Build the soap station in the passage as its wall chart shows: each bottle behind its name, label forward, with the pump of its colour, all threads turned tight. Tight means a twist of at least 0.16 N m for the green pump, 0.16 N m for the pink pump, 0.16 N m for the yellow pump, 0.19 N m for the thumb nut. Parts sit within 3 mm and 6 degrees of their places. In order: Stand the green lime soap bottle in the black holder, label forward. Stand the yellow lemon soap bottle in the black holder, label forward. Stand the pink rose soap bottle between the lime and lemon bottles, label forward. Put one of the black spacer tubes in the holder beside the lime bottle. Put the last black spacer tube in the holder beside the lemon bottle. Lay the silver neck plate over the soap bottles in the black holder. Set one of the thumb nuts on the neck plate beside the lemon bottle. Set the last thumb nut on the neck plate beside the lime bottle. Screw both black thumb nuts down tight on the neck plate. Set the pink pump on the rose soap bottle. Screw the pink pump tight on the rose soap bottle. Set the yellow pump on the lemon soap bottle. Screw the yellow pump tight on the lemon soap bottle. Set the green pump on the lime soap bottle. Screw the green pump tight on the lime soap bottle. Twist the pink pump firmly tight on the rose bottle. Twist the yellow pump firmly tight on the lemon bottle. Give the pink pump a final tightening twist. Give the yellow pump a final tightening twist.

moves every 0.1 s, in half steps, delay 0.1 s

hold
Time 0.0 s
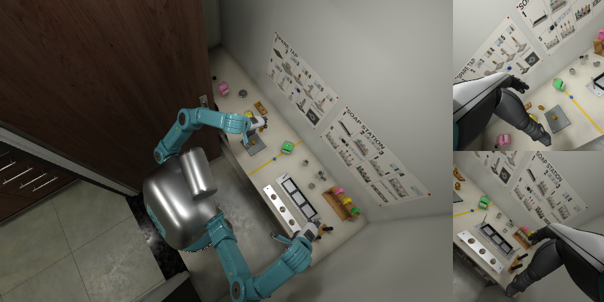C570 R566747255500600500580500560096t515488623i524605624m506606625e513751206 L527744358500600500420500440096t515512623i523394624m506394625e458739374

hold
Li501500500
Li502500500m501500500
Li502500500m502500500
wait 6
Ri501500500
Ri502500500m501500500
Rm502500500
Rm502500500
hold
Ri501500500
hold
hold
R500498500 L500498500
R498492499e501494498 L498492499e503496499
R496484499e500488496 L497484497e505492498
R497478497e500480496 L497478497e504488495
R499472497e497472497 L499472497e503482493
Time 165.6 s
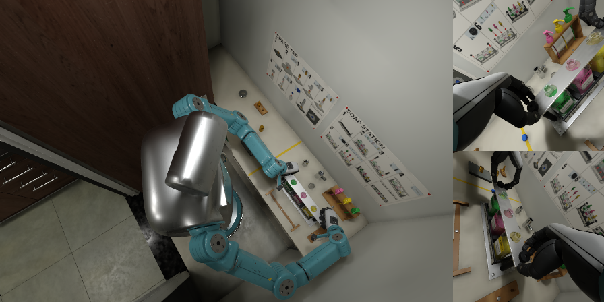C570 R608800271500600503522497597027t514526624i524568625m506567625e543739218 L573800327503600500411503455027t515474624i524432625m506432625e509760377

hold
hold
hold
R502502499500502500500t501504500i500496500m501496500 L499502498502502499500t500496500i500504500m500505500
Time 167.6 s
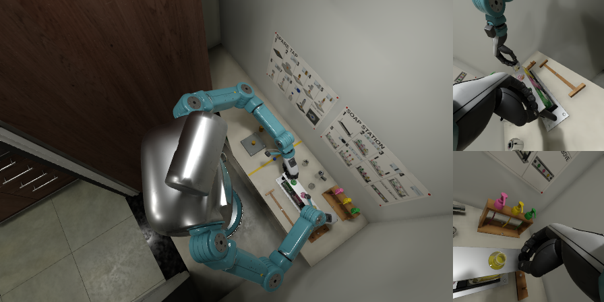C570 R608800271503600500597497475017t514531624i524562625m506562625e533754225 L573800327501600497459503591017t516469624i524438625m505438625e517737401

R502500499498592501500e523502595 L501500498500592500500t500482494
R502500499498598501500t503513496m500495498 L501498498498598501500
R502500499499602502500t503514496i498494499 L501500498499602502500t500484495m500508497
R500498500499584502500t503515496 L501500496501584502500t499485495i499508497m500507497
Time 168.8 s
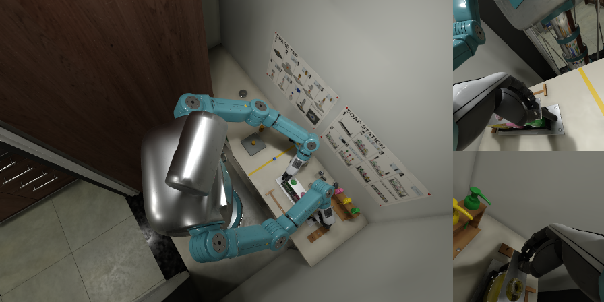C570 R608800271501600497534497406018t514530624i524563626m506563625e540750253 L573800327499600497551504586018t517470624i524437625m506437626e529734377

R499500498500464500500t500498500i499502500m500502500 L498500499501464502500t500501500i500497500m500497500
R499500498500432500500t500498500i500503500m500503500e484520422 L498502501502432499500t500501500i500497500e466512583
R499500498500412500500t500498500 L498502501502410499500t500501500
R498500499500408500500 L496500499500408500500
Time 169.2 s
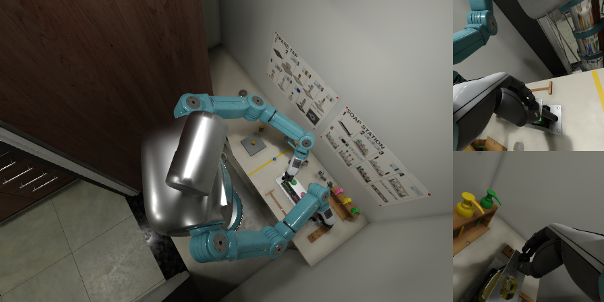C570 R609800271502600497559497420023t514527624i523565626m506565625e538753244 L574800327499600498525503597023t516472624i524434625m506435626e525736387

R498502499500412500500 L496500499498414501500t499501500m500498500
R498502501501418502500i500501500m501501500 L496500499498420501500
R500500500501422502500e491478424 L498500499498422501500e471514530
R499500498502422499500t501500500 L498500499498422501500
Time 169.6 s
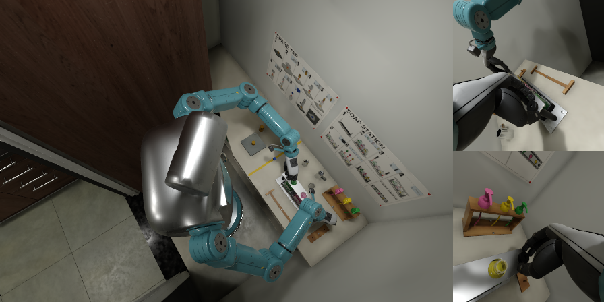C570 R608800271503600498598497479026t514526624i524567626m506567625e533752220 L573800327501600498455502589026t516473624i524433625m506433626e516737403

R499500498502418499500 L500500500500416500500m501500500
R500500500502414501500 L502500499499412498500
R502500499501414502500 L504500499499412498500t499501500i500499500
R503498497502416501500 L502500501500414500500
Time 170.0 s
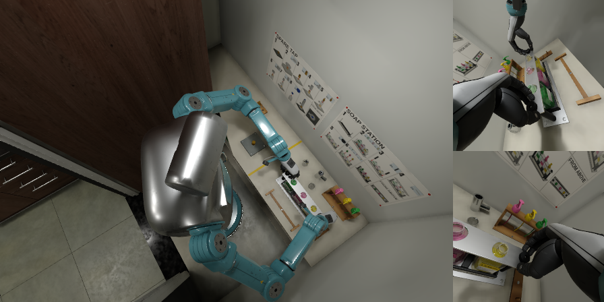C570 R608800271503600500595497532027t515526624i524568626m506567625e533747211 L572800327502600498416503554026t516473624i524433625m506433626e511745402

R503500497502420501500e526456489 L502500499502418499500
R503498497502424499500 L502500499502420499500
R503498497500424500500 L500502500502422499500
R502500501500418500500 L500502500502418501500
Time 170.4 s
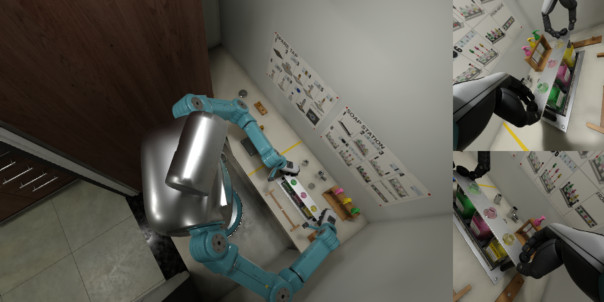C570 R608800271502600502555498583027t515526624i524568626m506567625e539738210 L573800327503600500401503489027t515474624i524432625m507433626e509757386

R503498503502412499500 L500502500502412501500e513516408
R501498502502430499500 L500502500502432501500
R501498502502466499500 L498502501502468501500
hold
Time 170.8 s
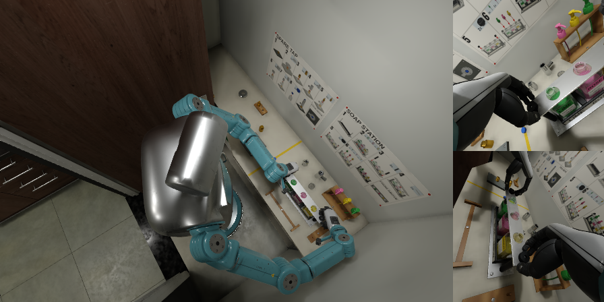C570 R608800271500600504508496600027t515526624i524568626m506567625e545737221 L573800327503600501418503443027t515474624i524432625m507433626e510759373

hold
Ri500499500 L499500498500500500500t500499500i500501500m500501500
R500502500498502501500t500504500i500494500m500495500 L502500499500502500500t500495500i500505500m500506500
R498500501500504500500 L502500499500504500500
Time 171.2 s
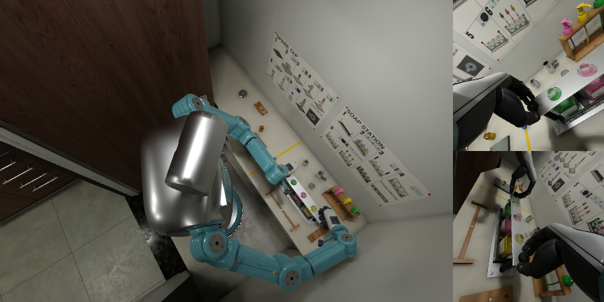C570 R608800271500600504504496600027t515526624i524568626m506567625e546737223 L573800327503600502420503440027t515474624i524432625m507433626e510759372

R498500501500512500500t500504500m500495500 L502500499500512500500t500498500i500503500m500502499
R499500498500524500500i500497499m500499499 L500500500500524500500t501495498i499501499m500502498
R499502498498548501500t501512497i499494498m500495498 L500500500500548500500t501490497i499503498m499505497
R499502498498570501500t502519494i498490497m499491496 L500500500500570500500t501488497i499504499e494484574
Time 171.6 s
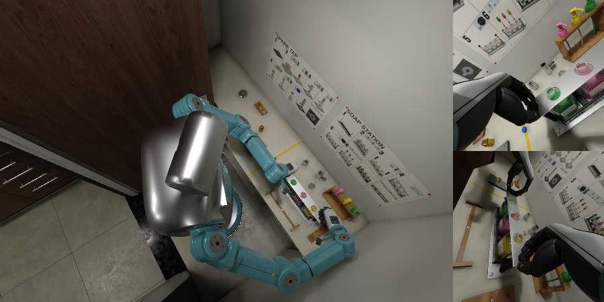C570 R608800271500600503518497598019t515529624i524563626m507564625e542738216 L573800327503600502413503452019t516470624i523436625m507436625e510759378

R499500498500578500500t503517494i498491497 L500498500500578500500t501486496i499506499m500507498
R500500500502578499500t503516495i499490497 L500498500500578500500t501481494i499508498m500509497
R498500501502576499500t502513496m500492497 L502498499498576501500t501480493i499509497m500510496
R498500501500580500500i499491497 L502498499498578501500i499510497m500511496e504456565
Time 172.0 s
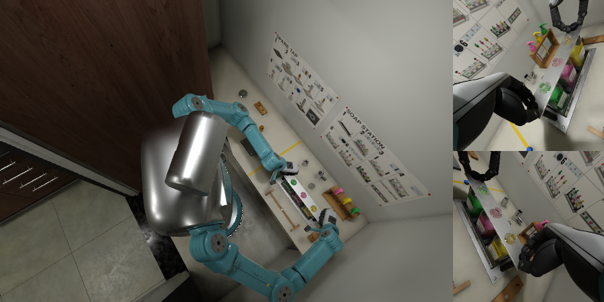C570 R608800271501600502563498578016t515531624i524562625m506563625e538738208 L573800327503600501400503499017t516469624i523437625m506437625e509755390

R498500501500584500500t502512497e481540513 L502500499498582501500i499509497m500510496
R500500500499586498500i498492498m500493498 L500500500498584501500t500482494i499508498m500509497
R500500500500586500500t503511497i498493498 L500500500498584501500t500483494i499506498m499508497
R500498500500584500500t503511497 L500500500500582500500t500484495
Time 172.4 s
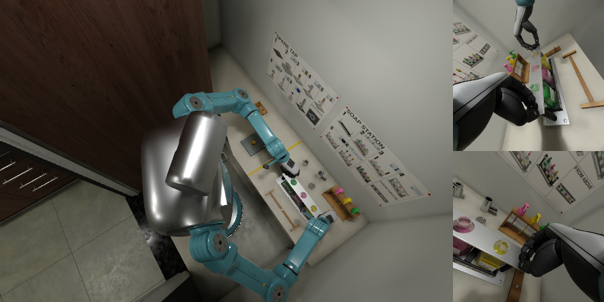C570 R608800271503600501596497529016t514531624i525562625m506563625e534745210 L573800327503600499417503556017t516469624i524438625m507437625e511745402

R500500500500580500500t502509497i498494498m500494497 L502500499500578500500t500485495i499505498m500508497
R499500498500578500500t502508498m500495498 L502500499501576502500t500486496m500507497
R500500500498580501500i499495498m500496498e516514576 L504500499501578502500
R500500500498586501500i499494498 L502500499500586500500
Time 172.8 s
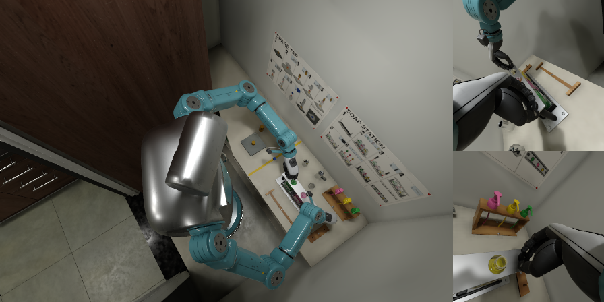C570 R608800271503600500596497471017t515530624i524562626m506562625e534752223 L573800327501600498462502592017t515469624i524438625m506437625e518735402

R500500500498592501500i499495499 L501498498498592501500
R500500500498596501500t501508498m500497499 L501500498499598502500
R498500501498592501500 L501500498501596502500
R498500501500558500500 L501498496500562500500
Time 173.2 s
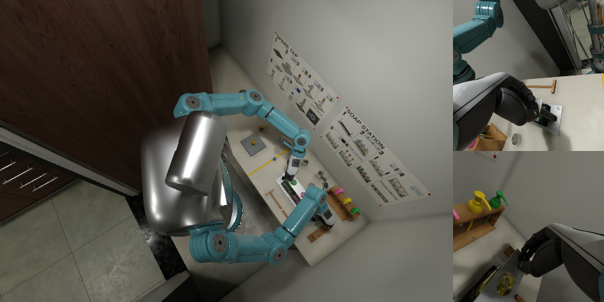C570 R608800271502600497557497418018t516529624i524562626m507562625e539752244 L573800328499600497527503596017t516469624i524437625m506437625e526735387

R498500501500522500500t501509498 L499498496
Ri499494498m499496498
Rt501508498 Lt497486495i499507498
Rt500506499i499495499m500497499 Lt498489497i499505499m500505498
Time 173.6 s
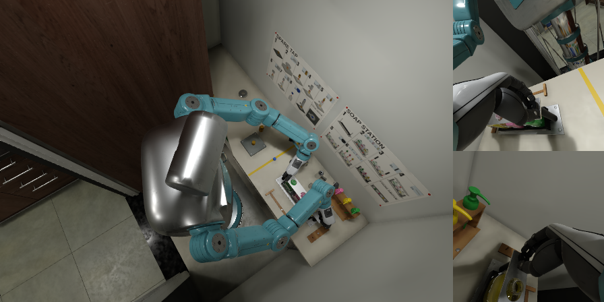C570 R608800272501600497532496405017t516530624i524563626m507563625e541749253 L573800328499600497551504586017t517469624i524437625m506437625e530733378

R498500501500496500500t500502500i500499500m501499500 Lt499496499i500502499m500502499
R500500500500492500500t500499500i500501500m501501500 L499498496501496502500t500501500i500499500m500499500
R499500498500486500500i500501500m500501500 L499498496501488502500t500501500i500498500m500499500
R499500498501474502500t500498500i500502500m500502500e495508466 L498500499500476500500t500501500i500498500m500498500
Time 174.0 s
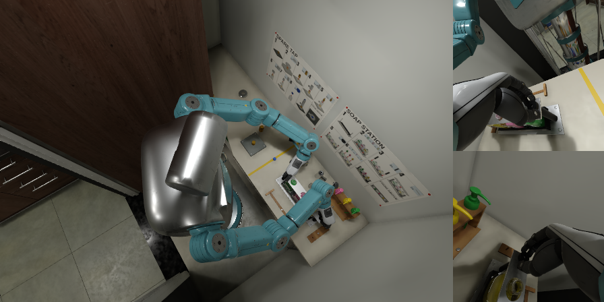C570 R608800271501600496536496407020t516529625i524564626m507564625e541750251 L574800327498600497549504587020t517471624i524436625m506437625e529734379

R500500500501444502500t500498500i500503500m500503500 L498502499500446500500t499501500i500497500m500497500
R500500500502416499500t500497500i500503500m500503500 L498502501501416502500i500499500e458512594
R498500499502408499500 L496500501500406500500t500501499
R498500499500410500500t500499500i500503500m500502500e481496402 L496500499500410500500i500501500
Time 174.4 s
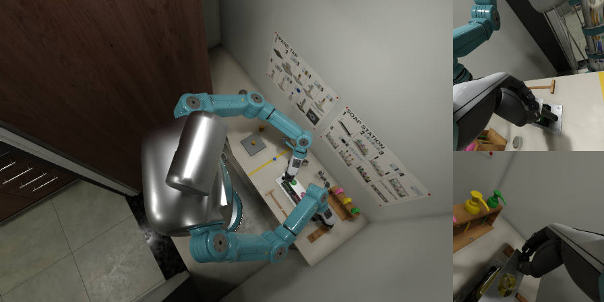C570 R608800271502600497567497426025t516526625i524566626m507566625e538753239 L574800327500600497514503599024t516472624i524433625m506434625e524736391

R500502500500416500500t499500500i500501500 L496500499500418500500t500501500m500499500e468500552
R500500500502422499500i500500499 L498500501498424501500
R499500498502424501500 L498500499498426501500i500499500m500499500
R499500498501422502500 L499500498498422501500t499500500
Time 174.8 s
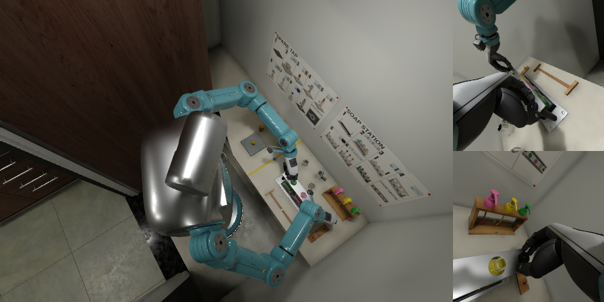C570 R608800271503600499599497486027t515525625i524568626m507568625e534750217 L573800327501600498448503586025t516474624i524434625m506433625e516737404

R500500500502416499500 L501500498500414500500
R500500500502414499500 L502498499499412498500t499501500
R501498498502416501500 L502498499499416498500i500499500
R503498497502420501500 L502500501502418499500
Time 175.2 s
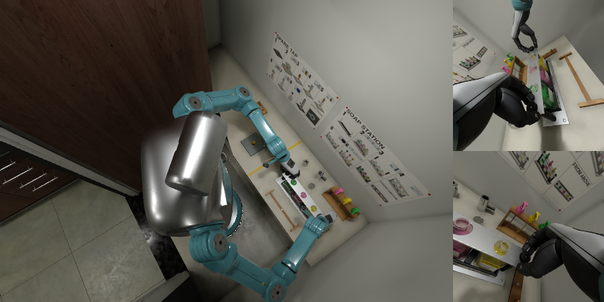C570 R607801271503600501589498546027t515525625i524568625m507568625e534742208 L573800327503600498409503540026t515474624i524433625m506433625e511748399

R504498499502424499500e529460499 L502502501502422499500
R504498499502428499500 L502502499502424499500
R504498499500426500500 L502502499502424499500
R502500501500418500500 L500500500502420499500
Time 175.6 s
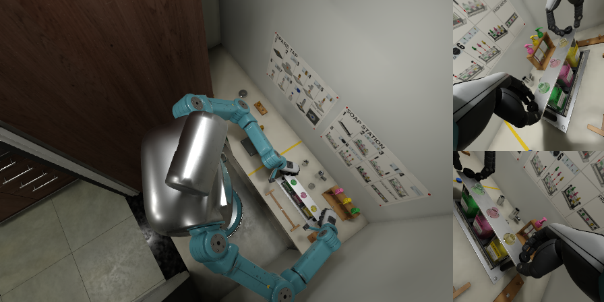C570 R608800271502600502557497582027t515525625i524568625m507568625e539737208 L573800327503600500400503491027t515474624i524432625m506433625e510754389

R501500502502416499500 L500500500502416501500e512514412
R499498502502440499500 L499502498502440501500
R499498502500474500500
hold
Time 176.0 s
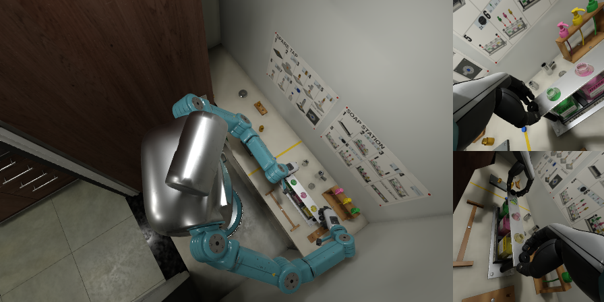C570 R608800271500600504507496600027t515525625i524568625m507568625e546736221 L573800327503600502419503441027t515474624i524432625m506433625e512758373

L498500501500500500500
hold
Rt500502500i500499500m500498500 Lt500499500m500501500
R501500498500502500500t500506500i500496500m500494500 L501500502500502500500t500495500i500503500m500505500
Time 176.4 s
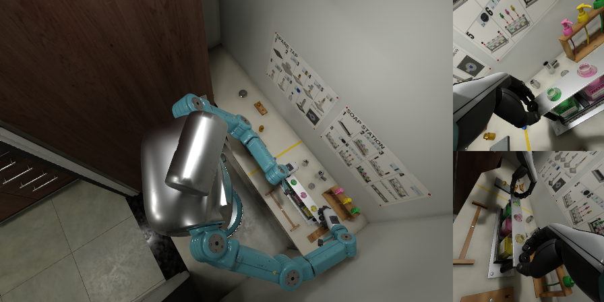C570 R608800271500600503504497600027t515525625i524568625m507568625e546736222 L573800327503600502420504440027t515474624i524432625m506433625e512758372

R503500497500504500500 L501500502500504500500
R504500499500510500500i500495500 L500500500500510500500i500503500m500504500
R502500499500520500500t500505498i499499499m499497498 L500500500500520500500t500501500i500503500m501500500
R501502498500542500500t501512496i499496498m499494497 L500500500500542500500t500498499i499500500m500502499
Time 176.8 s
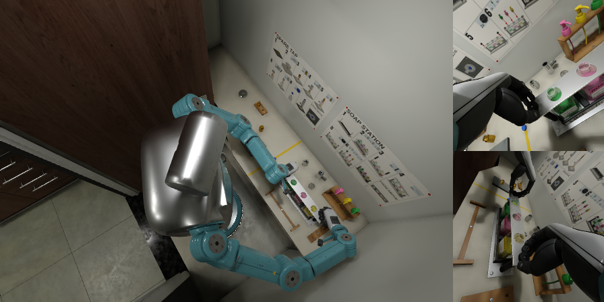C570 R608800271500600503508497600020t515529625i524564625m507564626e546736221 L573800327503600502418504443020t515471624i524435625m506436625e512758374

R499502498498566501500 L500500500500566500500t501487496i499504499m500507497
R500500500500578500500t501511497i499495499 L500500500500576500500t502476492i498509497m499511495e496476580
R500500500501576498500t501515495i498492498m500493497 L500500500500576500500t502475491i499511497m499512495
R500500500502572499500t501518494i498491498m500491497 L502498499498572501500t501479493i499509497m500511496
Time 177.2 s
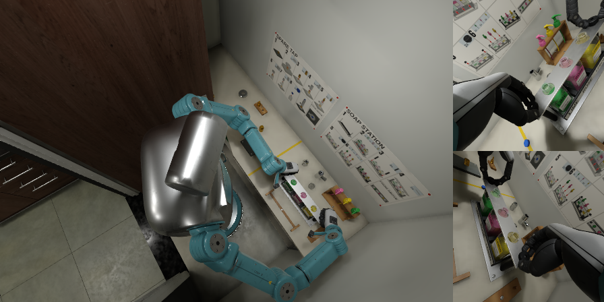C570 R608800271501600502548498588017t516532624i524564625m506563625e540737211 L573800327504600501402504482017t516469624i523437625m506437625e510755386

R500500500500572500500t502519493i498491497m500491496 L502498499499572502500t501478492i499510497m500512495
R501500502500578500500t502513496i499494498m500494497 L502500499500576500500t501479493i498509497m500511496
R502500499502582499500t503511497i499495499m499494498 L500500500500580500500t500485495i499505498m500508497
R504498499501584498500t503512497 L500500500498582501500t499487496i499504499m500506498e524440537
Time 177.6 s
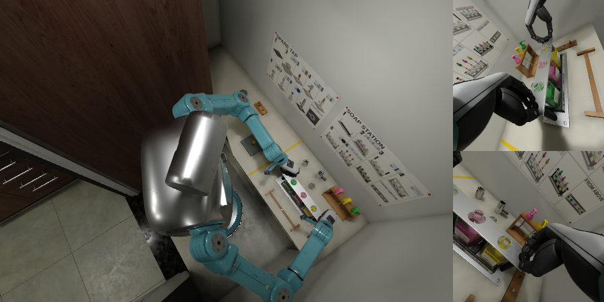C570 R608800271502600501586498550016t513532624i524563625m507564625e536739207 L573800327503600500407503536016t516469624i524437625m506438625e510748399

R504498499499582498500t503514495i499494498m499493497 L500500500499580502500t499490497i500503499m500506498
R504498499500580500500t503513496m500494498 L500500500499578502500
R504500499500576500500t503514496 L502500499500574500500t499491497
R504498499498574499500t503517494i499494498m500494497 L502500499500572500500
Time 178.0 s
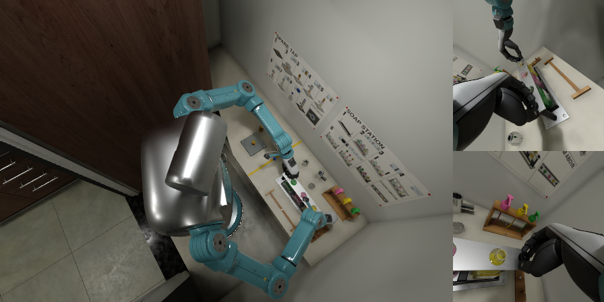C570 R608800271503600500600497493017t514531624i524563625m506563625e536747216 L573800328501600498443502582017t516469624i524436625m506437625e517736404

R503498497498578501500 L502500499501578502500t499489497i499504499
R504500499498586501500 L501500498499588502500t499487496i499506499m500507497
R503498497498594501500t504517494 L499500498498594501500t498487496
R503498497498600501500t506519494i498494498m500493497 L499500498498600501500t497485496i499507498m500508497
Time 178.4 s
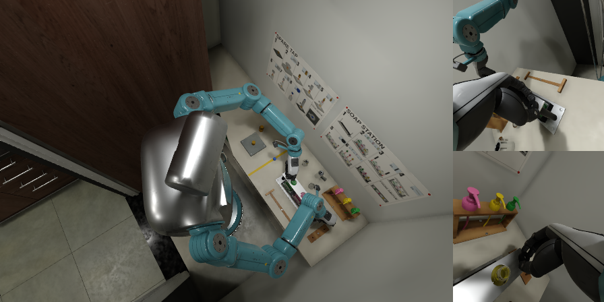C570 R608800272502600498579497439016t513531623i524562624m506563624e538751232 L573800328500600498496502600017t518469624i524436625m506438625e523734396

R501498498498586501500m500492497 L499500498500588500500t497486496m500507497
R501498496498548499500t508520494 L497500497500550500500t496489497i499505498m500506498
Lt496488496i499506498
L498500499t496486495m500506497
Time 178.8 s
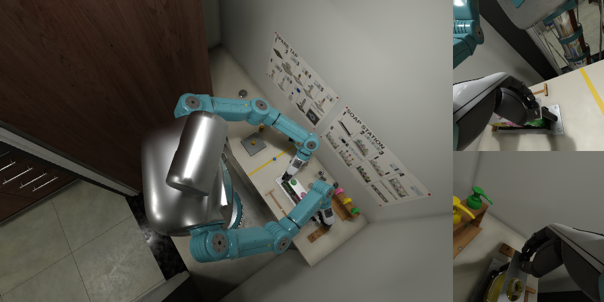C570 R608800272501600497534497406016t512531624i524562624m507563624e542748251 L574800327498600497551504586017t518469624i524436625m506438625e530733378

R501498498t507519494 Lt496485495m500507497
hold
Lt496484495i499507498m500508497
Rt505518494m499494498
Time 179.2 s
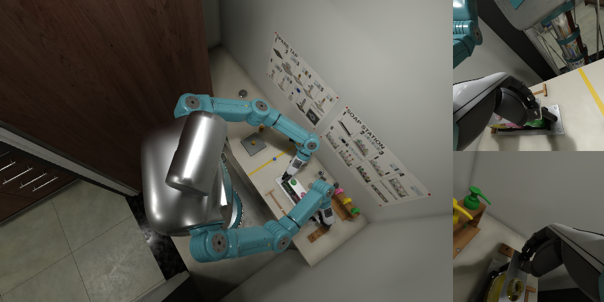C570 R608800272501600496533496406017t514531624i523563624m507563624e542748252 L573800327498600497552504586017t518469624i524436625m506438625e530733377

Lt496483495
hold
hold
hold
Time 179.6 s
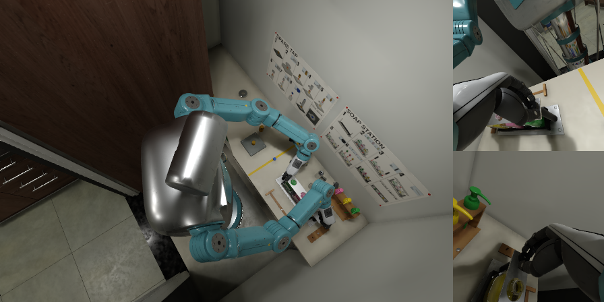C570 R608800272501600496533496406017t514531624i523563624m506562625e542748252 L573800327498600497552503586017t517469624i524437625m506438625e530733377

Lt496485495i499506498m500507497
hold
Lt496486496i499505499m500506498
Rt505517495
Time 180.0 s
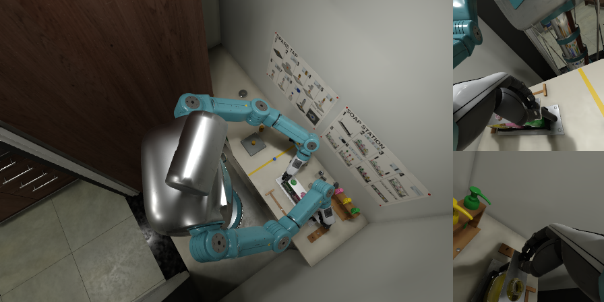C570 R608800272501600496533496406017t514531624i523563624m506562625e542748252 L573800327498600497552503586017t516469624i524437625m506438625e530733377

Lt496487496
hold
Lt496488496i500504499
Lm500506498
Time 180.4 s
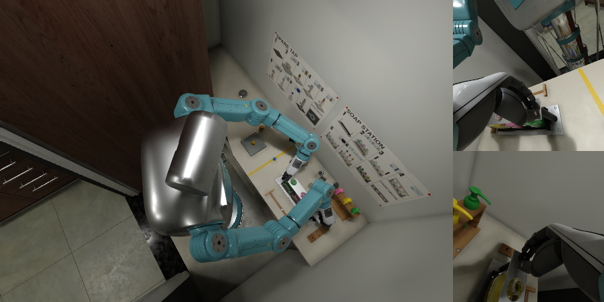C570 R608800272501600496533496406017t514531624i523563624m506562625e542748252 L573800327498600497552503586018t516470624i523437625m506438625e530733377

Lm500505498
Lt496489497
hold
hold
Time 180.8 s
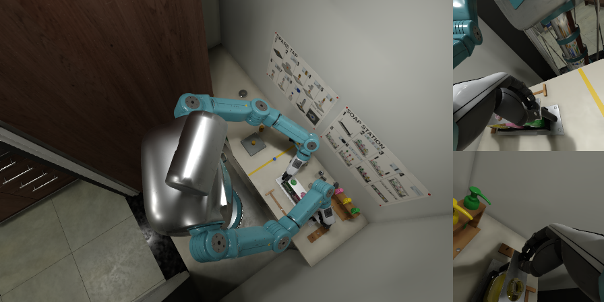C570 R608800272501600496533496406017t514531624i523563624m506562625e542748252 L573800327498600497552503586018t515470624i524437625m506438625e530733377

hold
hold
hold
hold
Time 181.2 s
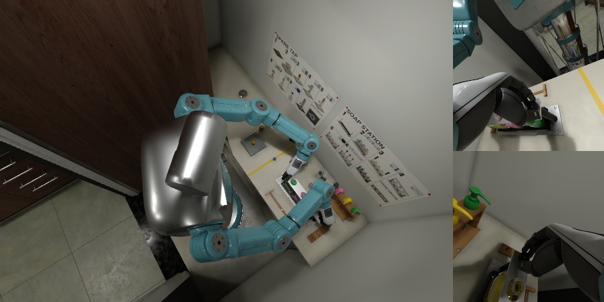C570 R608800272501600496533496406017t514531624i523563624m506562625e542748252 L573800327498600497552503586018t515470624i524437625m506438625e530733377

Li499503499
hold
Lt497489497
Ri499495498m500495498
Lt498488496
hold
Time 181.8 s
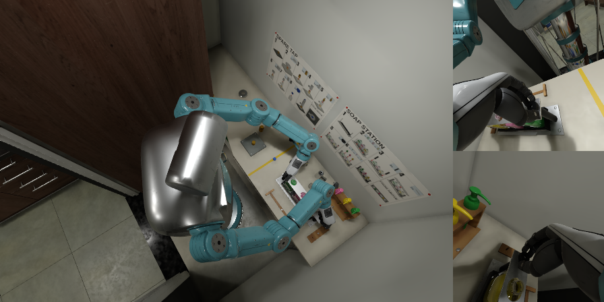C570 R608800272501600496533496406017t515531624i523563624m506563625e542748252 L573800328498600497552503586018t515470624i524437625m506437625e530733377

hold
Lt498487496i499505498m500506497
Lt498486496m500507497
Lt498485495
Lt498483495i499506499m500508497
Lt498483494i499506498
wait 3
L499498498
hold
hold
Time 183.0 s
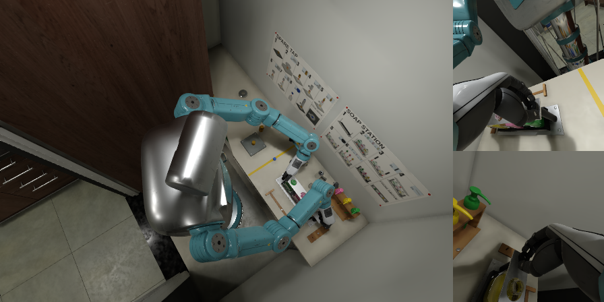C570 R608800272501600496533496406017t515531624i523563624m506563625e542748252 L573800328498600497552503586017t515469624i523437624m506437625e530733377

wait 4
R501500496500498500500t502509497i499497499m500497499 L499498498500498500500t499491497i500503499m500504498
R501500496500494500500t499500500i500499500m500499500 L499498498500496500500t501500500i500501500m500501500
R501498498500486500500t500499500i500501500m500501500 L499498498500488500500t500501500i500499500m500499500
R501500498501476502500t500499500i500502500m500502500e500504467 L499500498500476500500t500501500i500498500m500498500
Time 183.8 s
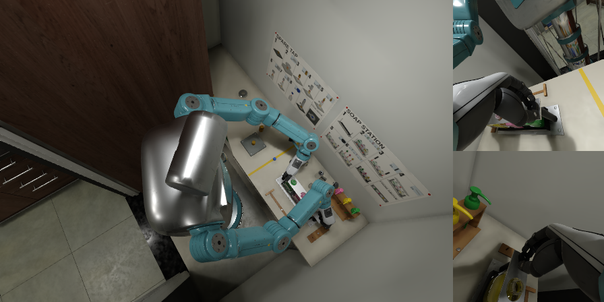C570 R608800271501600496535496407019t514529624i524563624m506563625e542749250 L573800327498600497549503587019t516471624i524437625m506437625e529733379

R501500498501454502500t501499500i500503500m500503500 L500500500500454500500t499501500i500497500m500497500
R501500498500432500500i500502500 L500500500500434500500e469506578
R498502499500420500500i500499500 L498500501500422500500i499500500
R498502499501422502500t499502499 L498500501500426500500i500501500
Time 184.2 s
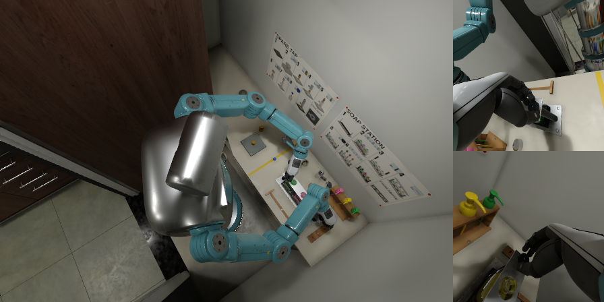C570 R609800271502600497562496421024t515526625i524566624m506565625e540750240 L573800327499600497520503598023t515473624i524434624m506434625e525735389

R498502501501450502500 L498500499498454501500
L499500498498482501500
hold
hold
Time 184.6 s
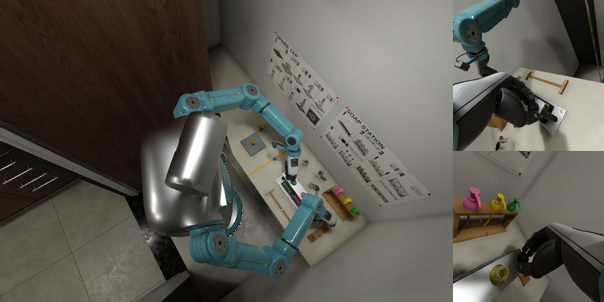C570 R608800271503600497586496449023t515527624i523564624m506566625e538751229 L573800327500600497485503599024t514473624i524435624m506434625e521735399

Rt499502500
R499500498 L500500500t501500499
hold
Rt500501500i500503501m501500500 Lt501500500i500498501m500501500
R498500501502500501500t500499500i500499501m501496500 L501500502502500499500t500497501i500502501m500505500
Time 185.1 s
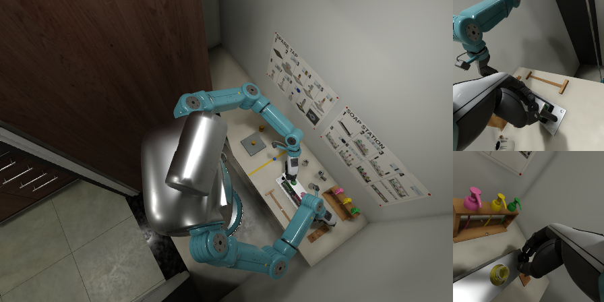C570 R608800271503600498586497449022t514528624i523564624m506566625e538751229 L573800327500600497484503599024t515473623i524435625m506434625e521735399

R496500501503500505500 L499500504506500500500
R496500501503500505500i500496500m500495500 L499500504507500502500t500496500i500505500m500505500
Rt501502500i501500500m499500500 L499502502504502501500t500495500i500501500m500500499
Rt501510498i499496499m499496498 L499502502t500493498i499504499m500505498
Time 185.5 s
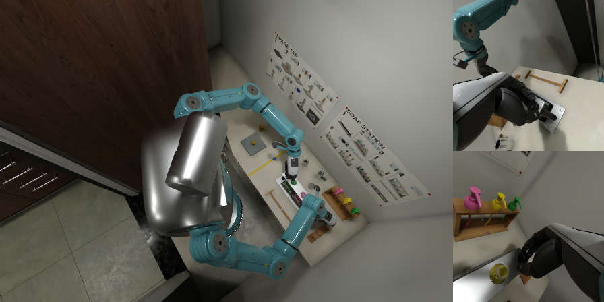C570 R608800271500600500586500449022t514527624i524565625m507563625e538751229 L573800328500600500484500599020t515471625i524436626m506436626e522734398

R497500503500502500500t502521494i498491497m499491496 L499500502500504500500t501482495i498509497m500510496
R499500502500510500500t503529489i497485495m499486494 L499500502500510500500t503474490i498515495m499516494
R501500502500518500500t503527489i498484494m500486493 L501502502500518500500t503477491i498514495m499515494
R501500502500526500500t503528489i498483494m500485493 L501500502500526500500t502478492m499513494
